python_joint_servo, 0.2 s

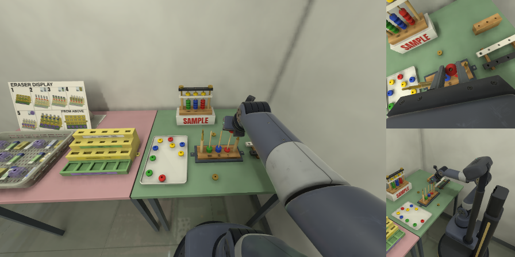R joints 4 -9 106 -3 43 5, 447 -37 173, 64 -8 -76, -14 -99 -1, 29. Torso joints 304. Base. Camera 25 151 539, 76 -3 -65, -3 -100 0
arm.servo_j([0.077, -0.153, 1.846, -0.048, 0.749, 0.086])
arm.gripper.move(0.029)
torso.move(0.304)
base.move(0.000, 0.000, 0.000)

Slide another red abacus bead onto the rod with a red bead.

arm.servo_j([0.078, -0.133, 1.907, -0.051, 0.669, 0.090])
arm.gripper.move(0.025)
